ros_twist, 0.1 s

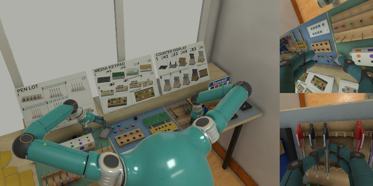R 363 -493 23, -1 -22 -98, 0 98 -22, 8, tips 0 -13 146, 12 12 147, -12 12 147. L 421 160 235, 1 -50 -86, 34 82 -47, 50, tips 0 34 145, 12 -33 147, -12 -32 146. Base. Camera -542 394 1259, 69 -35 -63, -45 -89 0

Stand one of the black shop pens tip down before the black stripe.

right_twist: {linear: {x: 0.000, y: 0.000, z: 0.000}, angular: {x: 0.00, y: 0.00, z: 0.00}}
right_gripper: {position: 0.000}
right_thumb: {thumb_x: 0.000, thumb_y: 0.030, thumb_z: -0.012}
right_index: {index_x: 0.000, index_y: -0.022, index_z: -0.007}
right_middle: {middle_x: 0.000, middle_y: -0.021, middle_z: -0.007}
left_twist: {linear: {x: 0.000, y: 0.000, z: 0.000}, angular: {x: 0.00, y: 0.00, z: 0.00}}
left_gripper: {position: 0.050}
left_thumb: {thumb_x: 0.000, thumb_y: 0.000, thumb_z: 0.000}
left_index: {index_x: 0.000, index_y: 0.000, index_z: 0.000}
left_middle: {middle_x: 0.000, middle_y: 0.000, middle_z: 0.000}
cmd_vel: {linear: {x: 0.000, y: 0.000}, angular: {z: 0.00}}
